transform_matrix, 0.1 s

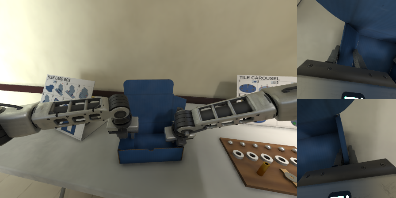R 511 -129 22, 49 -6 -87, 5 -99 9, 14. L 498 95 58, 37 4 -93, 6 -100 -2, 43. Base. Camera 131 -1 410, 91 -1 -42, -1 -100 0
right matrix: 0.870 0.049 0.491 0.511 0.088 -0.994 -0.057 -0.129 0.486 0.093 -0.869 0.022; gripper: 0.014
left matrix: 0.928 0.060 0.369 0.498 0.049 -0.998 0.038 0.095 0.371 -0.017 -0.929 0.058; gripper: 0.043
base: 0.000 0.000 0.000

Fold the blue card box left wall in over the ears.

right matrix: 0.862 0.052 0.504 0.511 0.100 -0.993 -0.068 -0.128 0.497 0.109 -0.861 0.017; gripper: 0.011
left matrix: 0.893 0.059 0.445 0.499 0.011 -0.994 0.111 0.098 0.449 -0.094 -0.889 0.037; gripper: 0.041
